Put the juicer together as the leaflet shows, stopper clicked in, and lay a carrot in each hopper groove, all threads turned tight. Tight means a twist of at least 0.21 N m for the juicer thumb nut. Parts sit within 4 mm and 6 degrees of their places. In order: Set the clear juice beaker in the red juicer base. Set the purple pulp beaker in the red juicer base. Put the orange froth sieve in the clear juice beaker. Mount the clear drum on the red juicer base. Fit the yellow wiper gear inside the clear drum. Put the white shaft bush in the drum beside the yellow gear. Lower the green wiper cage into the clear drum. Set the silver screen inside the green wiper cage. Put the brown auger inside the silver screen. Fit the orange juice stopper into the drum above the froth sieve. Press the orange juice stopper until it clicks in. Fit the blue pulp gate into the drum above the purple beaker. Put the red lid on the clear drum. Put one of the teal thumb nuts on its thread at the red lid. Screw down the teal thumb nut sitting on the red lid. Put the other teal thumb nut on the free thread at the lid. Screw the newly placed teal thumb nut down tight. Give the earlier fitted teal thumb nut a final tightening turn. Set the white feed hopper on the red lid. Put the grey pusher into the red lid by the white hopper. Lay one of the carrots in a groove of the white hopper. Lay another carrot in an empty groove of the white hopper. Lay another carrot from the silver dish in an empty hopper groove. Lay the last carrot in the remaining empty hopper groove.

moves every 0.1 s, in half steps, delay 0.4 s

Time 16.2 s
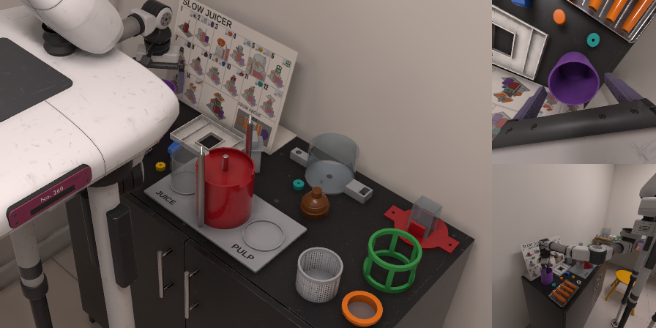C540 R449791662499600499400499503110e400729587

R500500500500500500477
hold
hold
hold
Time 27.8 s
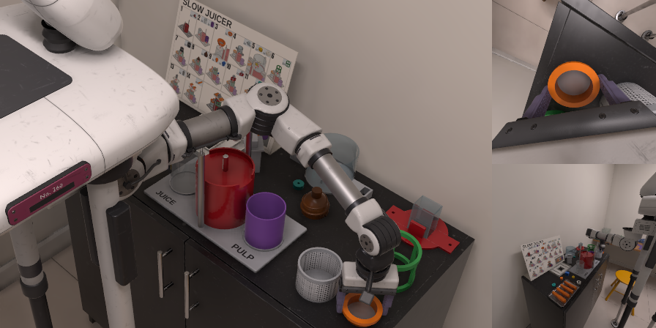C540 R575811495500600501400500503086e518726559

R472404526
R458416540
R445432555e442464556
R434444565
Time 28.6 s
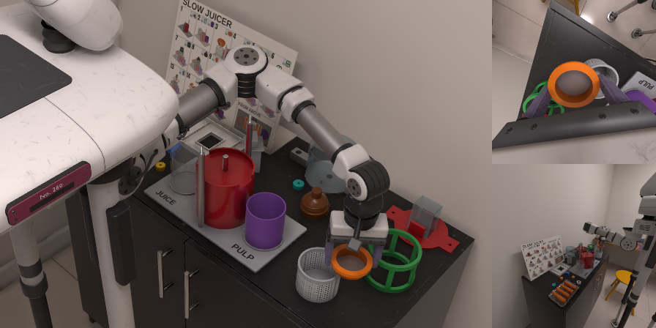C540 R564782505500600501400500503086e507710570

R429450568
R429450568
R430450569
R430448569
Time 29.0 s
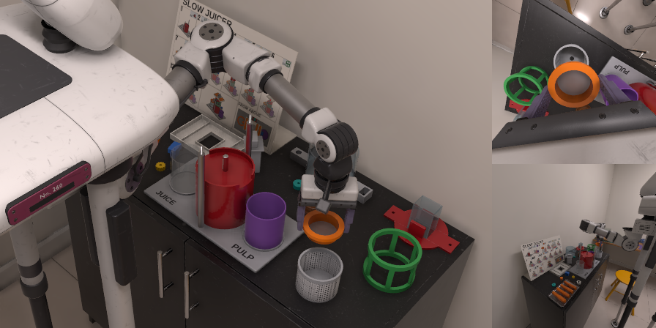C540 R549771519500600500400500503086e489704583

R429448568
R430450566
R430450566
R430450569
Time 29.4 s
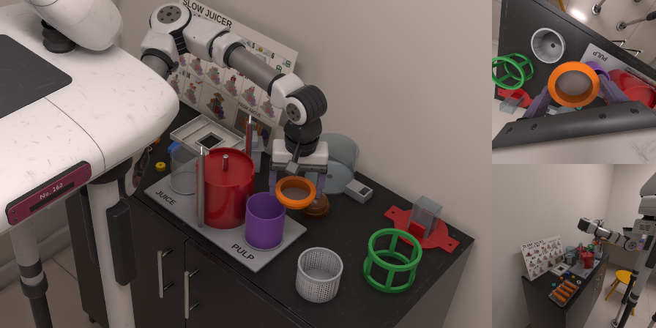C540 R534760533500600500400500503086e468699591

R429452571
R427456569
R426466571
R423478574e396508474
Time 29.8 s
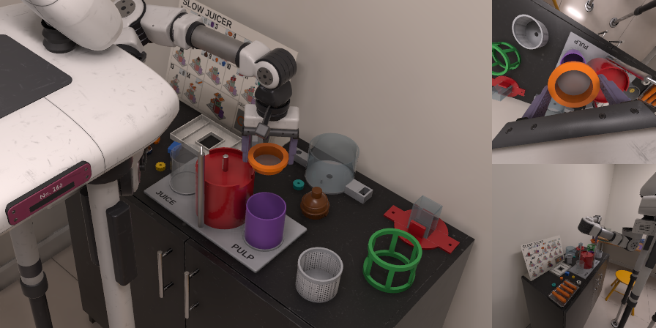C540 R521750546500600500400500502086e444698594

R421488577e393496461
R422498575e396488453
R430524569e410498454
R438550560e426524466
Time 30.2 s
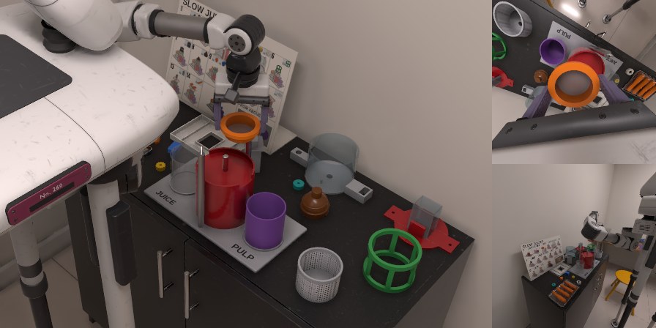C540 R505741560500600500400500503086e422700592

R449574551e442550479
R456588542e453556484
R459594539
R460592537
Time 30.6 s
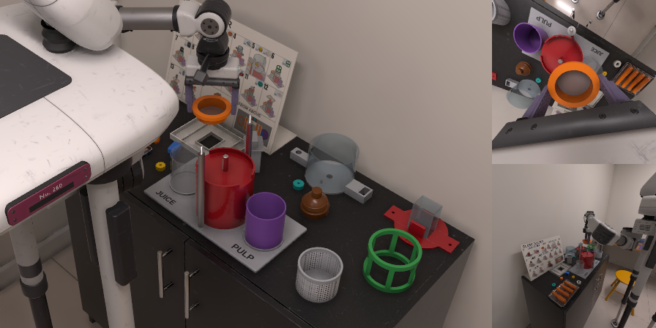C540 R487743577500600500400500502086e401700583

R468590531
R476584525
R487572512
R496554505
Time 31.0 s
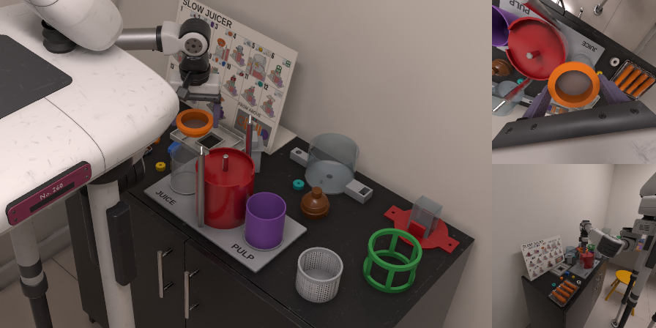C540 R478762586499600499400499503086e390711579

R500530500
hold
hold
hold
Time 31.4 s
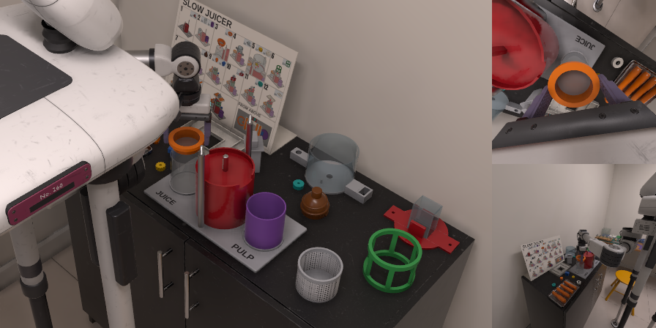C540 R473779590499600499400499503086e385721576

hold
R500506500
R500514500
R500518500
R500516500
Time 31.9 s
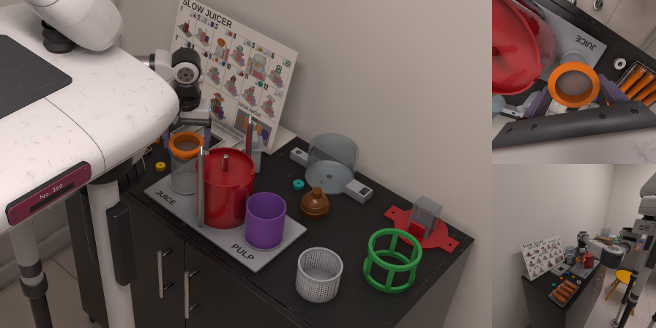C540 R473781590499600500400499503086e385723576

R500516500
R500516500
R500516500
R500516500
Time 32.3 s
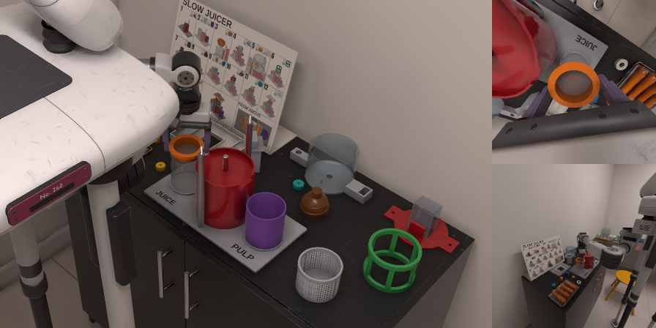C540 R473784590499600500400499503086e385724576

hold
hold
hold
R500500500500500500513
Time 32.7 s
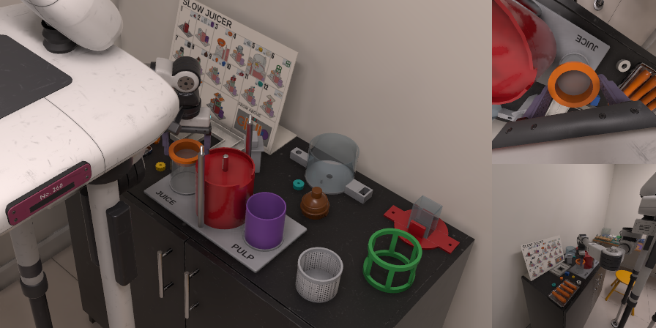C540 R473787590499600500400499503086e385726576

hold
hold
hold
hold
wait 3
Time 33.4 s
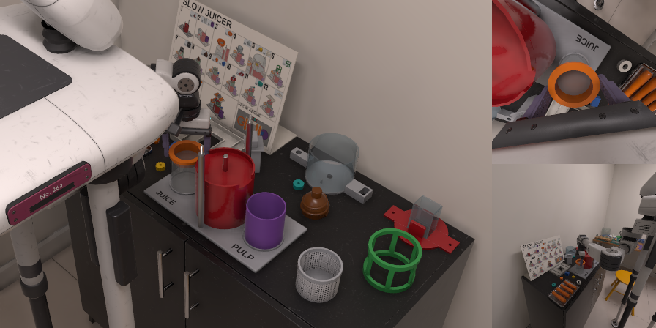C540 R473788590499600500400499503090e385726576

R500474500
R500444500
R504424501
R516420503500502500480
R544430507
R575446511500504500500
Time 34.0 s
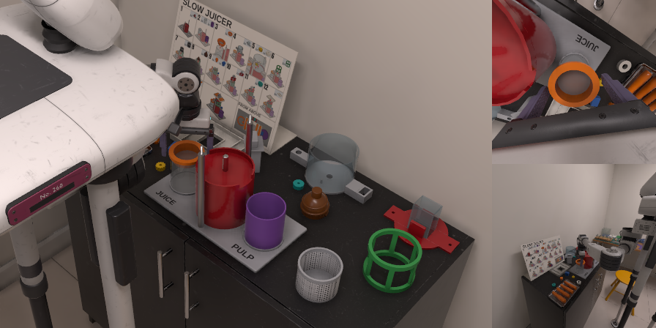C540 R473786590499600500400499503099e385725576

R595462515500506500500
R602476516500506500500
R606492515500506500500
R608504516500506500500
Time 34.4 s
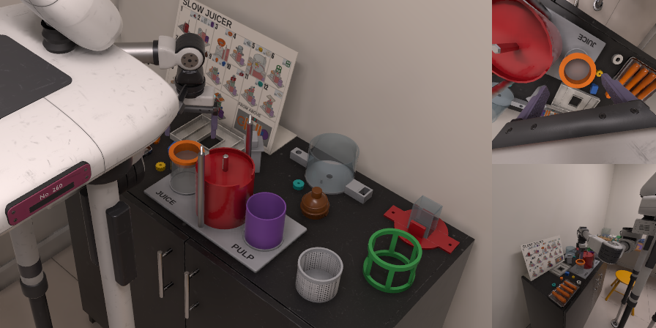C540 R478770591499600500400499503099e389717579

R608518516501506498500
R605528516501506498500
R602532516501506498500
R603534518
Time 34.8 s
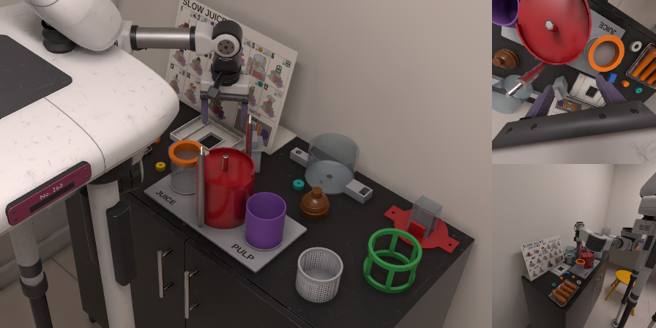C540 R496765594499600500400499507079e409712590

R605534516501504498500
R603534515501506498500
R602534516501506498500
R602534516501506498500
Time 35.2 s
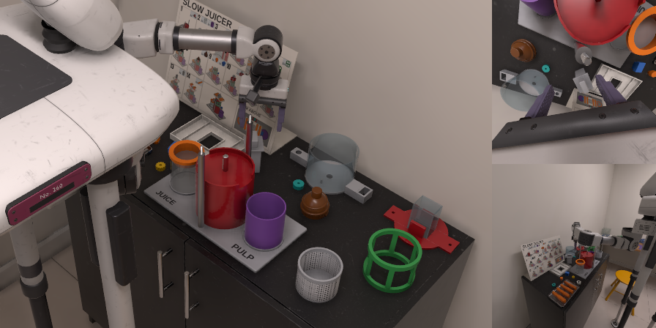C540 R521769598499600500401499512079e431714597

R602534516501506498500
R596534517501506498500
R580528514
R557520510501504498500
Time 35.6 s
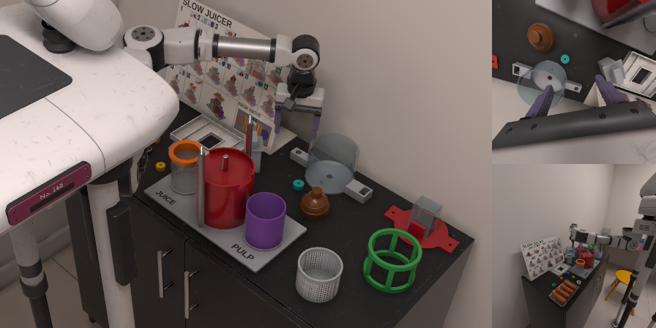C540 R543776601499600500401499515079e453718597

R529510506
R509504505
hold
hold
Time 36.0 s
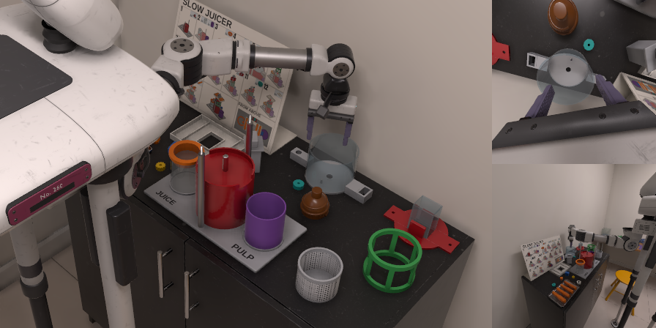C540 R562783604499600500402499519079e473722593

R500520500
R500538500
R500548500
R500542500500498500528
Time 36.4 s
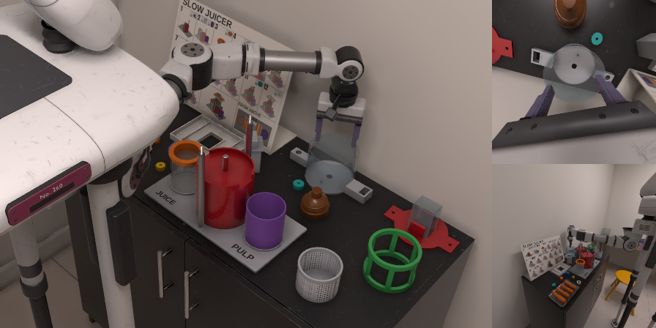C540 R566784605499600501402499521079e477723592

R500526500
R500510500500500500500
hold
hold
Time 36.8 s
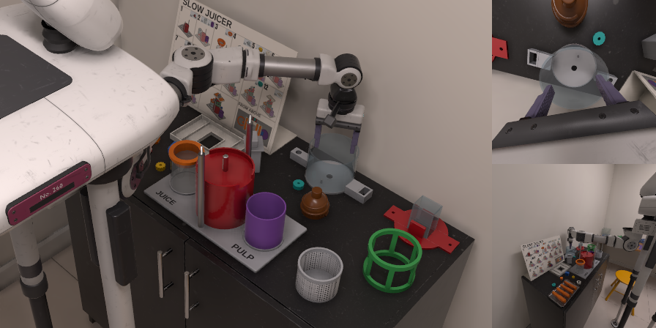C540 R566790605500600501402499520079e477726592

hold
hold
hold
R498472499
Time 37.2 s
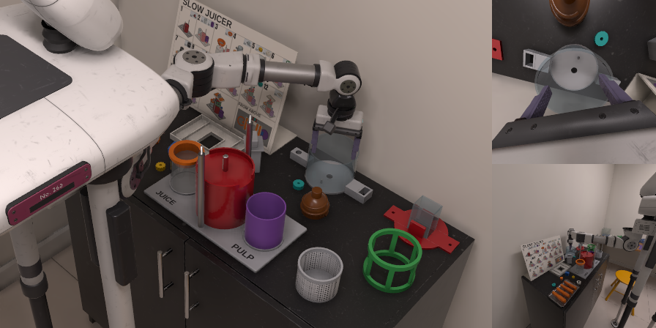C540 R566794605499600501402499520098e478727592

R494442498
R479416490e479464509
R463406482
R453402475
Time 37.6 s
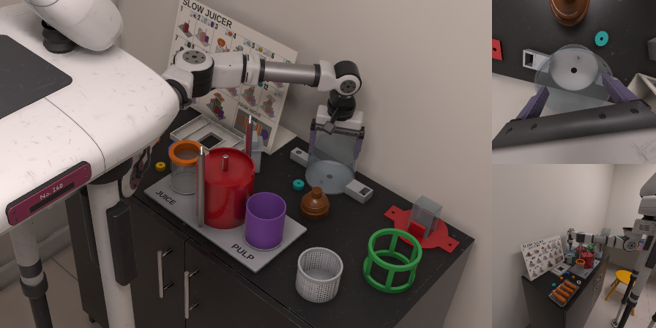C540 R566794605499600501402499520102e478727592

R448402474
R447404473
R447404473
R447404473
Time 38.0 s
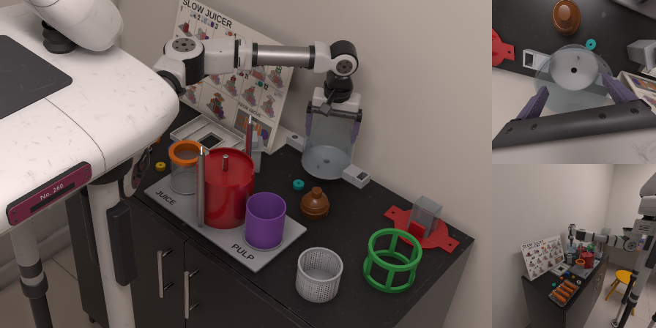C540 R562779603499600501402499520102e473721593

R448404471
R448404471
R447404473
R444406470
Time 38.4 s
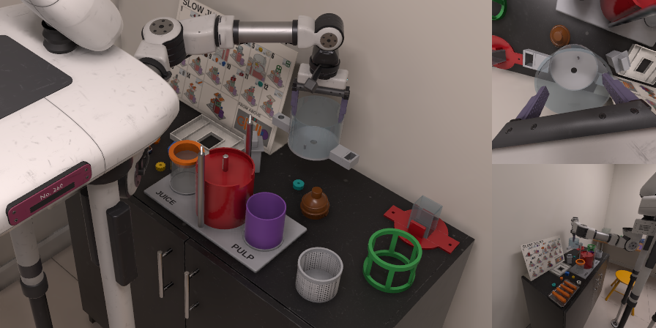C540 R552759597500600501402499520102e462710595

R439410469
R429426463
R419444457
R408464453
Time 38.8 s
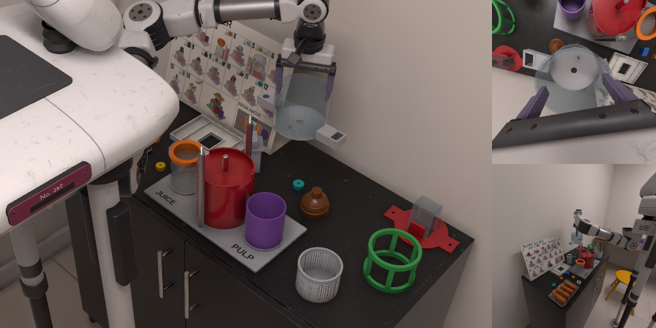C540 R539737591500600501402499520102e453700594

R403480451
R401492449
R405498451
R420514458e425506483
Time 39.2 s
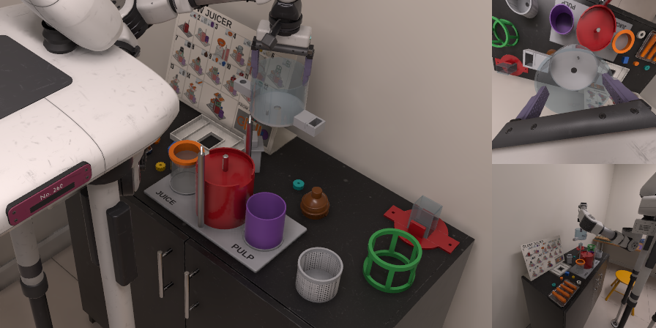C540 R526724584500600501402500520102e441693592

R439532469e430492474
R467550483e452498482
R488560492
R498566499
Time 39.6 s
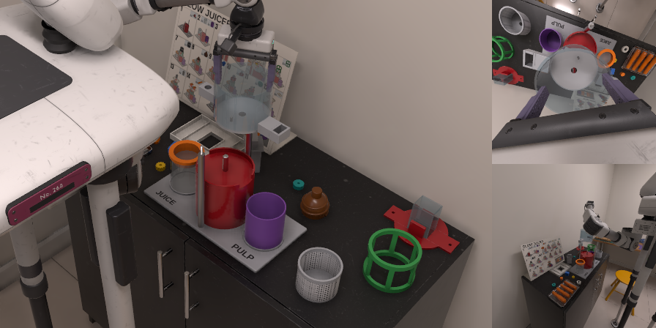C540 R504722572500600501402500520102e423693589

R500566500
R500558500
R500548500
R500528500
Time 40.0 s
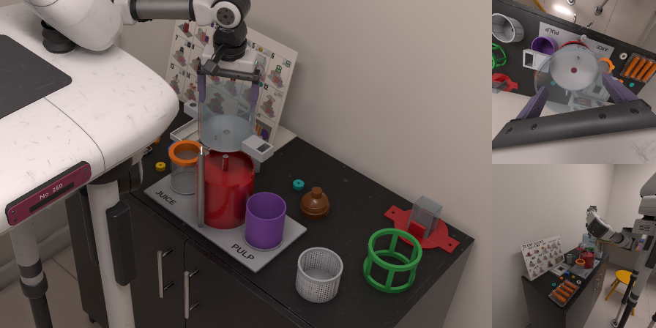C540 R498733569500600501402500520102e412694586

hold
hold
hold
hold
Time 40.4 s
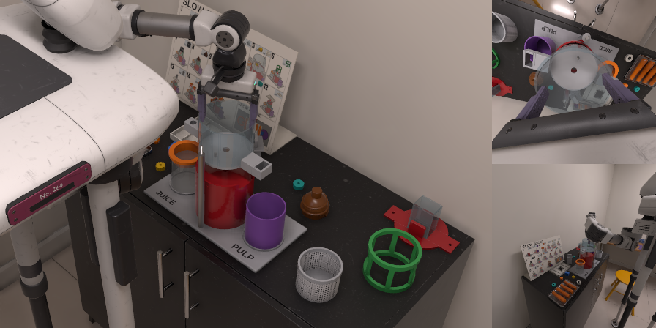C540 R498745569500600500402500520102e411701588

R500506500
R500516500
R500524500
R498526499
R498536499
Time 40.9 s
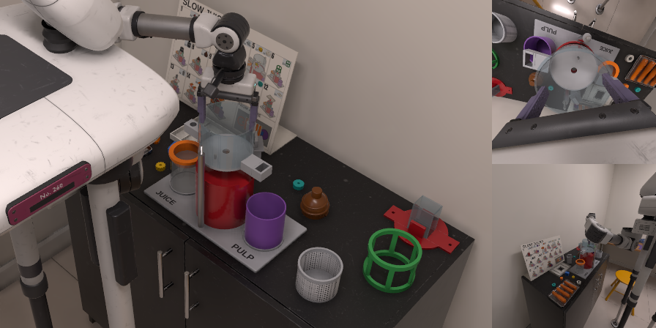C540 R498745569500600500402500520102e411701588

R500544500
R500540500
R500528500
R500512500
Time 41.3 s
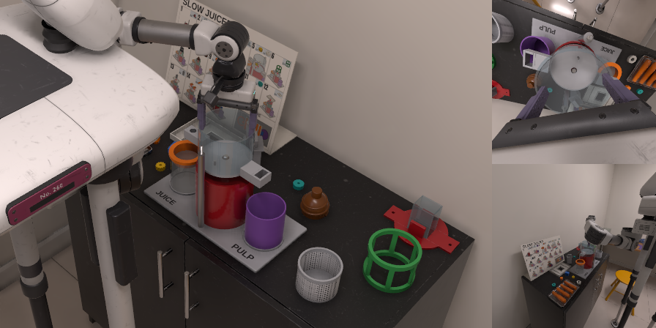C540 R498751569500600500402499520102e411704589

hold
hold
R500500500500500500490
R500500500500500500490
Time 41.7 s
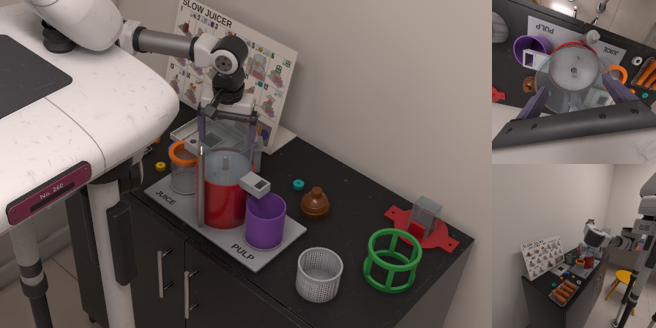C540 R498759569500600500402500520102e411708590

R500500500500500500490
hold
hold
R500500500500500500493
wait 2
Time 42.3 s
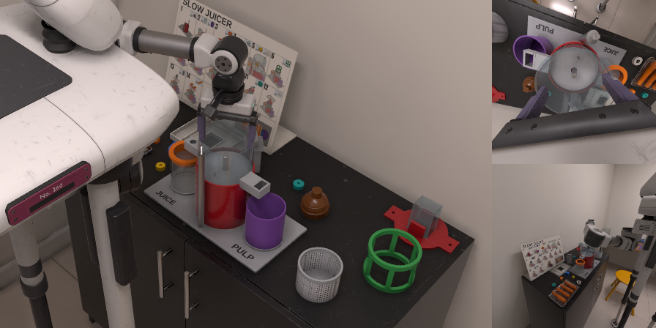C540 R498759569500600500402500520095e411708590

hold
hold
hold
hold
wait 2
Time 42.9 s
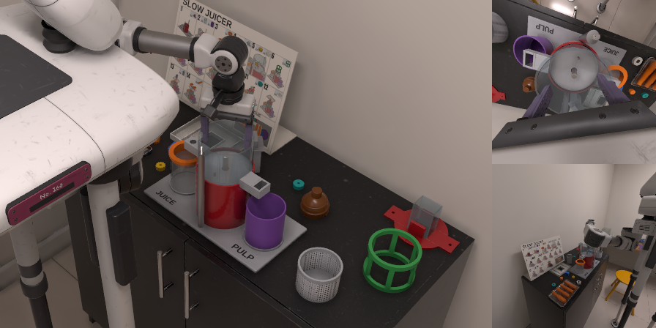C540 R498759569500600500402500520085e411708590

R500472500
R500446500500496500460
R497430500500480500460e499454486
R495434503500462500460e491446479
R484452515500444500500
R471476528500434500461
R462494536500428500500
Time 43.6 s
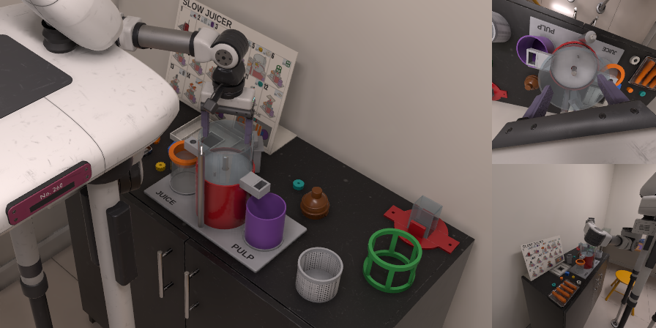C540 R498753569500600500402500519085e411705589

R457506537500428500500
R457514537500428500500
R457520537500428500500
R460526537500428500500e461508477
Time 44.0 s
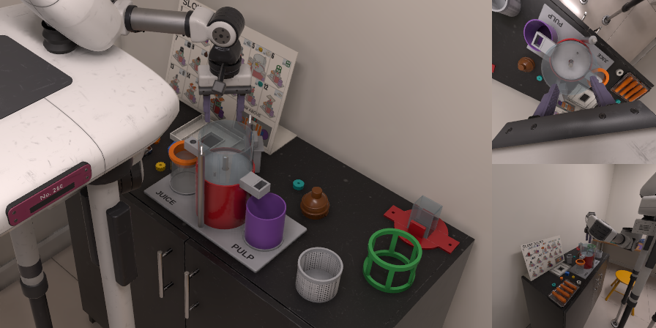C540 R495743572500600501402500482052e406696584

R462530536500430500500e465526486
R463534534500430500500e469520484
R463536534500428500500
R464536533500428500500
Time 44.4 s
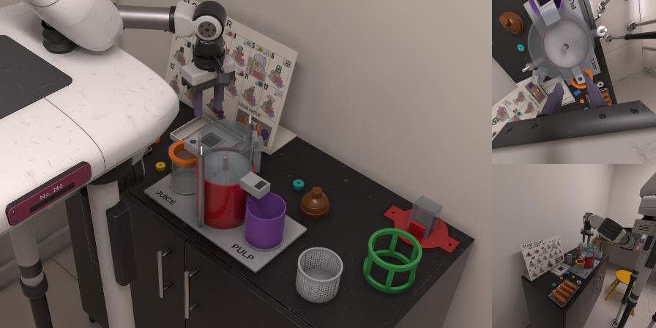C540 R485745580499600500425500434042e396693577

R466538531500428500500
R466538531500428500500
R466538531500428500500
R466536531502430501500e481516489
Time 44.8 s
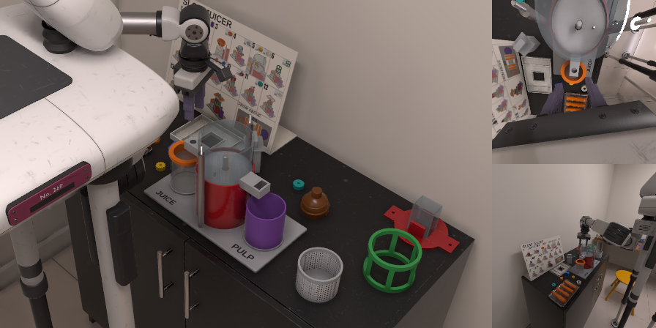C540 R477752587499600500467500405042e389696573

R466538531502430501500e478534495
R468540531500428500500e481528494
R467542529500428500500
R469544526500428500500
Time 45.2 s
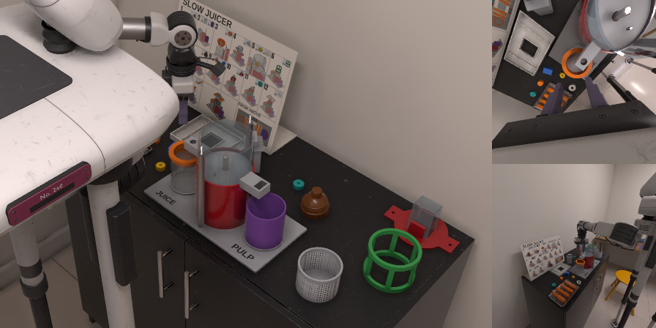C540 R470761594499600499520499402042e384696568

R474546525500428500500
R478548523502428501500
R479550519502428501500
R484550515500428500500
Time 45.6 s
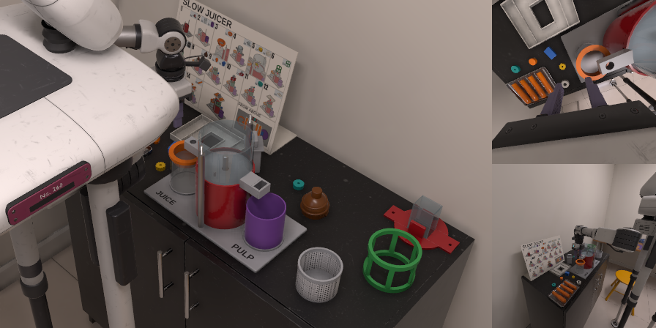C540 R464768599499600499561500421042e380700567

R488552511501428498500
R492554506500430500500e499522507
R493556505500430500500e502526510
R495564506500430500500e502530513
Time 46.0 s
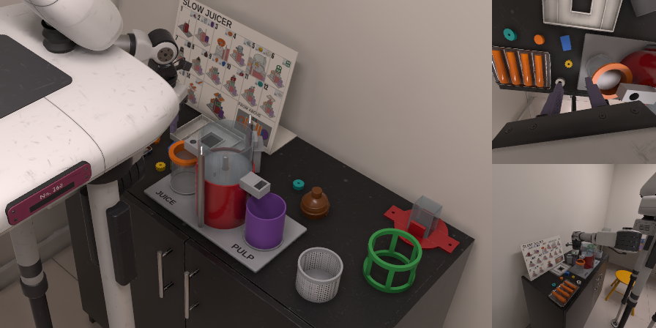C540 R458778604499600499593501462042e379702566

R496570505502436501500e505532515
R497568503502458501500
R499556502500478500500
R497530500
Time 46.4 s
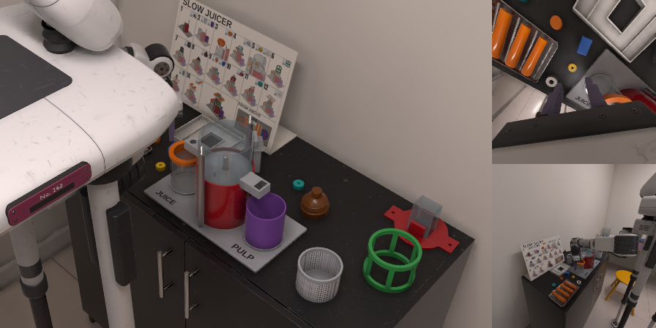C540 R455791606500600499598501520042e379706568

R500510500
hold
hold
R500514500
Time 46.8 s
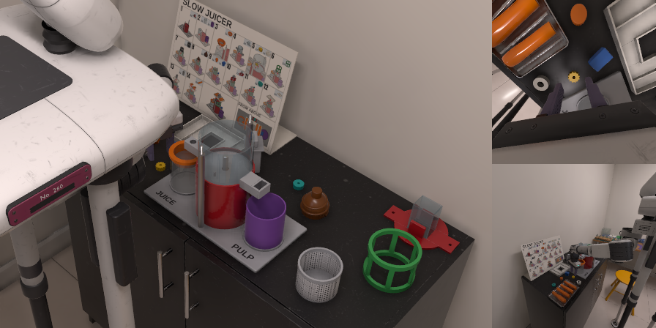C540 R455805607499600499586501551042e380713570

R500528500
R500532500
R500528500
R500516500
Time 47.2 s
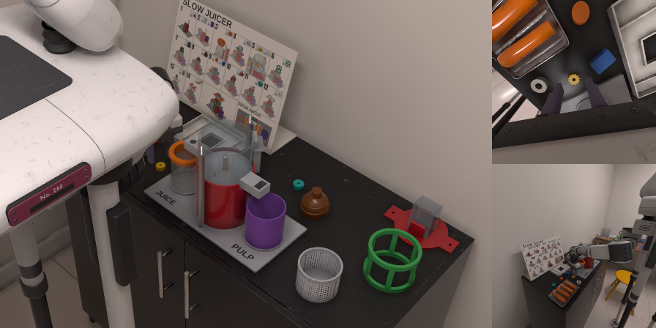C540 R455806607499600499586501551042e380714571

hold
hold
R498500499500500500479
hold
